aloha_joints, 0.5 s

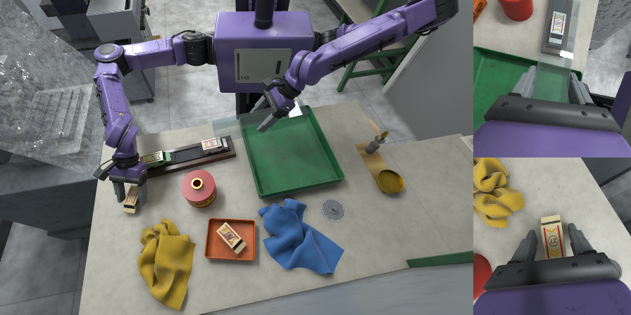R joints 107 75 73 103 53 70 21, 603 -410 29, 59 -7 -81, -12 -99 0, 62. L joints 150 38 57 131 122 41 -12, 364 -13 131, 17 -57 -81, -96 -29 0, 62. Torso joints 587. Base. Camera 822 -58 683, -50 -4 -87, -3 100 -2
[2.612, 0.668, 0.999, 2.283, 2.123, 0.722, -0.214, 0.66, 1.863, 1.313, 1.280, 1.791, 0.918, 1.216, 0.364, 0.66, 0.587, 0.000, 0.000, 0.000]

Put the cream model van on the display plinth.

[2.613, 0.670, 0.999, 2.284, 2.123, 0.723, -0.214, 0.55, 1.887, 1.310, 1.287, 1.790, 0.924, 1.250, 0.341, 0.00, 0.587, 0.000, 0.000, 0.000]
